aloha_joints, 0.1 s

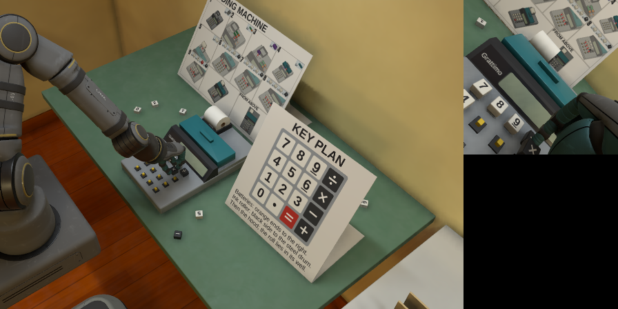R joints -57 45 -54 136 -41 -32 68, 439 25 70, 0 0 -100, 100 1 0, 6, tips 13 26 104, 13 52 105, 6 37 53. Torso joints 586. Base. Camera 20 -746 1101, 41 52 -75, 79 -61 1
[-0.991, 0.785, -0.941, 2.369, -0.723, -0.564, 1.182, 0.07, 0.013, 0.026, 0.104, 0.013, 0.052, 0.105, 0.006, 0.037, 0.053, 0.586, 0.000, 0.000, 0.000]

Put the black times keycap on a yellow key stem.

[-0.980, 0.797, -0.939, 2.368, -0.714, -0.573, 1.178, 0.00, 0.014, 0.035, 0.102, 0.015, 0.043, 0.102, 0.006, 0.037, 0.053, 0.586, 0.000, 0.000, 0.000]
